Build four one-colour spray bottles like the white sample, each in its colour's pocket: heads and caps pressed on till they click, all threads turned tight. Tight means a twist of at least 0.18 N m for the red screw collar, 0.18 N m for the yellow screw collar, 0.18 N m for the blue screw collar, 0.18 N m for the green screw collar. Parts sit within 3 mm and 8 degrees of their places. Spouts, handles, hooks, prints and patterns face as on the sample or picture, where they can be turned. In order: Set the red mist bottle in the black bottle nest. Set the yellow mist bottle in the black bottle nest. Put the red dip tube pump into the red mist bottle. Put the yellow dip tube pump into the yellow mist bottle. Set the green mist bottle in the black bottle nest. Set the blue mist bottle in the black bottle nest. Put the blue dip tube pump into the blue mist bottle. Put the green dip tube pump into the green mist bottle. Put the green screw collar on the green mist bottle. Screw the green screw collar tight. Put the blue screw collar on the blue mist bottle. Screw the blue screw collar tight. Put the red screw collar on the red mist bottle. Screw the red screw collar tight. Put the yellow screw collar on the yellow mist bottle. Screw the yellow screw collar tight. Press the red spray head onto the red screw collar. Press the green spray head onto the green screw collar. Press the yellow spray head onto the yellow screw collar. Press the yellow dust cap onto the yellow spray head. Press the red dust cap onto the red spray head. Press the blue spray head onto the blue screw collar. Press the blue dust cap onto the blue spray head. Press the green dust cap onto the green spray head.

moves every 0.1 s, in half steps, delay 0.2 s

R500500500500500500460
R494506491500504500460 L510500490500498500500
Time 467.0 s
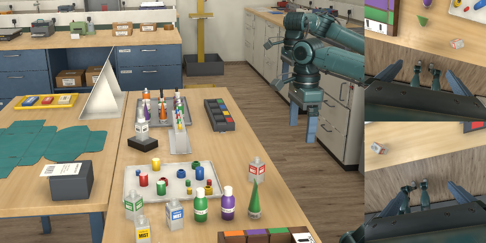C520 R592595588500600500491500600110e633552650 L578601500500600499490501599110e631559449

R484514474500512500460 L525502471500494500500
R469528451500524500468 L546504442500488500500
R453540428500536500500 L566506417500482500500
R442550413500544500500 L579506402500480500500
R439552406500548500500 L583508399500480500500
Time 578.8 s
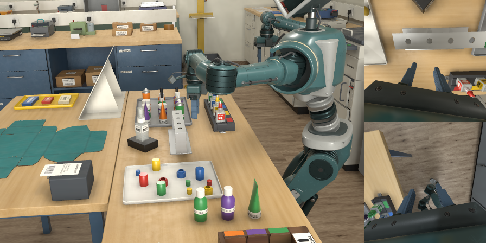C520 R603613758500600500599500514052e675581755 L509628606500600501515499599043e528572536

L474508374498476499500
L471508374498476499500
L471508374498476499500
L474510374499474502500e570520466
L474512377499476502500e560520474
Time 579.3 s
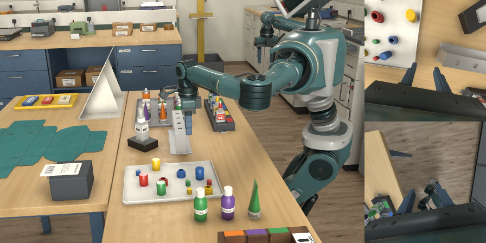C520 R603613758500600500599500514052e675581755 L503631572500600501493499600043e549578517

L476528395500480500500e542516486
L482544419498484499500e526508491
L487554452497490500500
L495554479499496502500
L499534494
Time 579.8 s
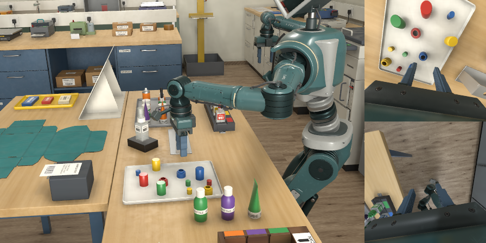C520 R603613758500600500599500514052e674581755 L497638545501600501475500597043e563582510

L501512498
hold
hold
L499500502
hold
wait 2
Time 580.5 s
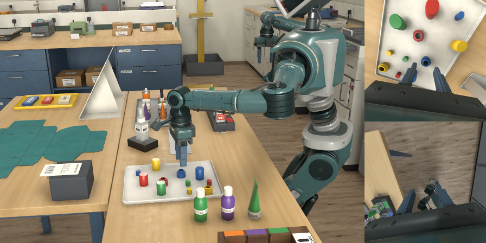C520 R603613758500600500599500514052e675581755 L497644544500600500474500597043e564582510

L500514500
L499530502
L498544503500498500500
L498550503
L499542502
L500530500
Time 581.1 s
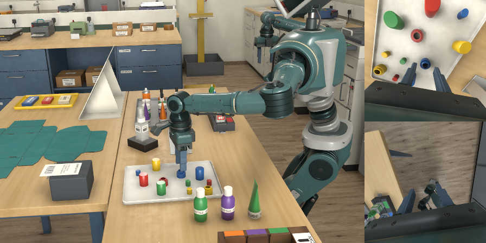C520 R603613758500600500599500515052e675581755 L497649544500600500473500596043e562581510

L500514500
hold
L500500500
hold
L500500500500500500460
L500500500500500500460
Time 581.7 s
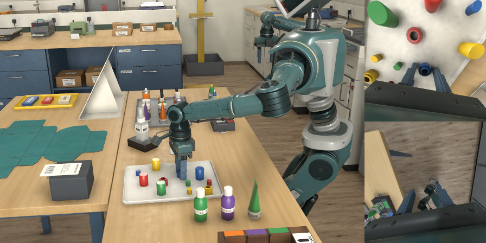C520 R603613758500600500599500515052e675581755 L497656544500600500473500596043e561581511

L500500500500500500461
hold
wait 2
L500496500
L500476500
L500450503500498500500
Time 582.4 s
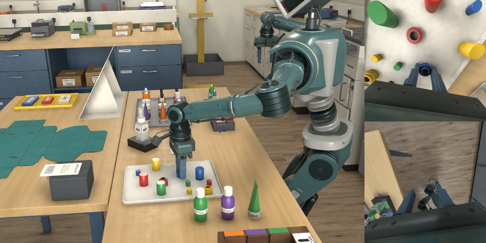C520 R603613758500600500599500515052e675581755 L497656544500600500473500596029e561581511

L504422515500490500500
L507408532500476500500e502508501
L517416563500452500500
L523438592501432498500
L529462611500418497500
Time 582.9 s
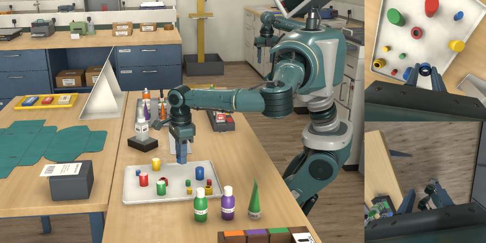C520 R603613758500600500599500515052e674581755 L498639549499600500461499592029e562582511

L529482618501412498500
L531490620500408500500
L532490621503406500500
L532490621503406500500
L531490620503408500500e422474565
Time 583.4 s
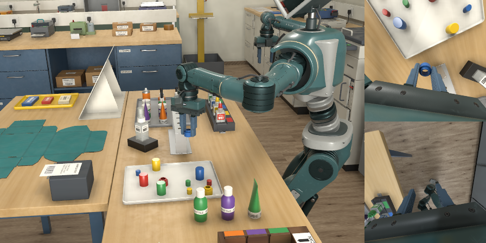C520 R603613758500600500599500514052e674581755 L504631576500600499412500548029e549578516

L531490622500408500500e416468581
L530490624500404500500e419464594
L533490626503404500500
L532488625503402500500
L533488626503402500500
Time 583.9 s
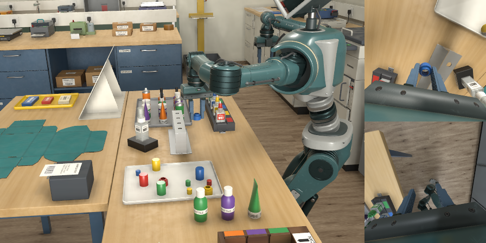C520 R603613758500600500599500515052e674581755 L512629608500600499406499467029e528571535

L533490626500402500500
L533490626500404500500
L533488626500404500500e478476632
L533488626502404501500e492472629
L532488625502404501500
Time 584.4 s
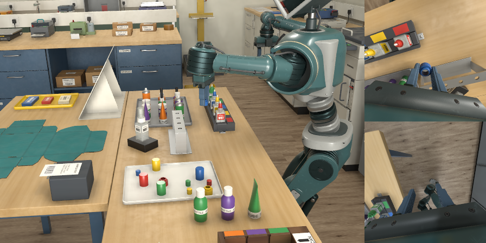C520 R603613758500600500599500515052e674581755 L520626641500600499465499406029e514565567

L532490625503404500500
L533490626501404498500
L534490622500406500500
L530490617500410500500
L522508587502432501500
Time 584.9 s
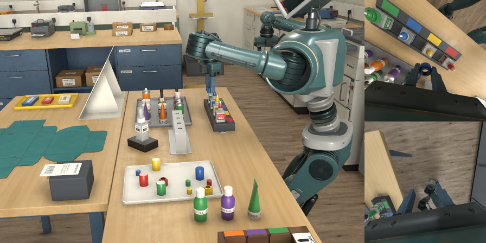C520 R603613758500600500599500514052e674581755 L528623674500600499549500413029e515560602

L511534550502460501500
L503546520502482501500
L500544507
L500528500
hold
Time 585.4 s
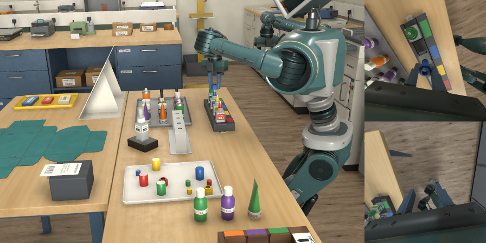C520 R603613758500600500599500515052e674581755 L533627694499600500585500448029e523562621

hold
L498500499
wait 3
L500502500
L500504500
L500510500
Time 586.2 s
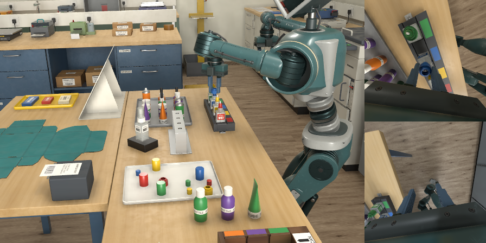C520 R603613758500600500599500514052e674581755 L533631694499600500585501448029e522563621

L500516500
L500520500
L500516500
L500510500
hold
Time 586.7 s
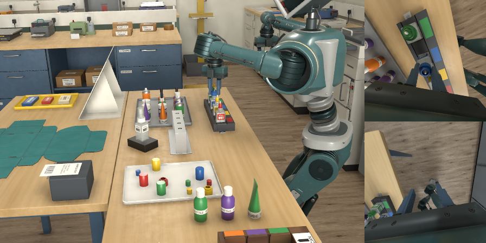C520 R603613758500600500599500514052e674581755 L533634694499600500585501448029e522565621

hold
L500500500500518500500
L500500500500542500500
L498500499500572500500
L498500499500596500500
